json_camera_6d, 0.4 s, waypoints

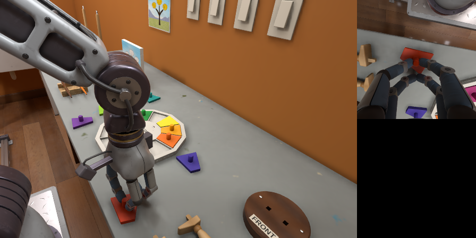R -96 159 446, -4 85 53, -73 -39 57, 9, tips 18 -13 146, 18 12 146, -18 6 143, -18 -6 143. Camera 1201, 4 -85 -53
{"arm": {"position": [-0.096, 0.159, 0.446], "rotation": [-0.685, 0.359, -0.634, -0.727, -0.387, 0.567], "gripper": 0.009, "thumb": [0.018, -0.013, 0.146], "index": [0.018, 0.012, 0.146], "middle": [-0.018, 0.006, 0.143], "ring": [-0.018, -0.006, 0.143]}}

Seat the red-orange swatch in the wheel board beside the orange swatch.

{"arm": {"position": [-0.095, 0.150, 0.440], "rotation": [-0.695, 0.354, -0.626, -0.718, -0.391, 0.575], "gripper": 0.000, "thumb": [0.018, 0.000, 0.140], "index": [0.018, -0.006, 0.137], "middle": [-0.018, -0.007, 0.138], "ring": [-0.018, 0.006, 0.138]}}
